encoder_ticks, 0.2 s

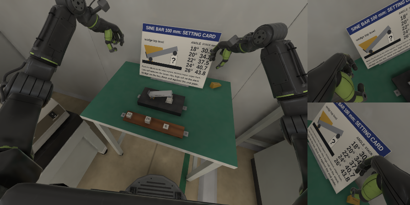R joints 64 36 -34 78 57 -75 5, 651 -245 993, 13 12 -98, 94 30 16, 40, tips 15 19 124, 24 74 125, 6 74 125, -10 40 66, -21 39 59. L joints 77 34 -41 70 67 -85 15, 631 219 1048, -7 -24 -97, -97 24 1, 22, tips 16 -21 107, 17 -73 107, 6 -43 74, -10 -40 66, -22 -39 60. Torso joints 369. Base. Camera 100 7 1332, 62 6 -78, 9 -100 0
2779,2452,1661,2934,2693,1196,2110,40,15,19,124,24,74,125,6,74,125,-10,40,66,-21,39,59,2924,2431,1587,2846,2814,1076,2219,22,16,-21,107,17,-73,107,6,-43,74,-10,-40,66,-22,-39,60,369,0,0,2048

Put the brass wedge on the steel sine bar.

2786,2455,1696,2779,2795,1239,1913,40,15,19,124,24,74,125,6,74,125,-10,40,65,-21,40,59,2924,2431,1586,2846,2813,1075,2219,22,16,-20,106,17,-73,107,6,-43,74,-10,-40,65,-21,-39,60,369,0,0,2048
